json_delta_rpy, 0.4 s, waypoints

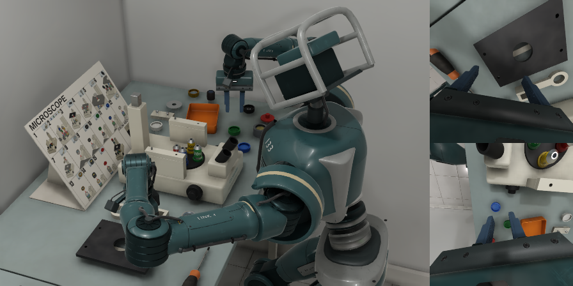R 332 -316 183, 0 -1 -100, 96 30 0, 32. L 409 196 90, 0 0 -100, 77 -64 0, 94. Base. Camera -169 1226 1161, 29 -77 -56, -94 -34 -1

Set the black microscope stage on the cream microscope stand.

{"right": {"position": {"x": -0.1, "y": 0.0, "z": -0.1}, "rotation": {"roll": -0.1, "pitch": 0.0, "yaw": -0.1}}, "left": {"position": {"x": 1.9, "y": 4.8, "z": -24.0}, "rotation": {"roll": -0.5, "pitch": 0.1, "yaw": 35.6}}, "base": {"forward": -0.2, "left": 0.0, "turn_left": 0.0}}
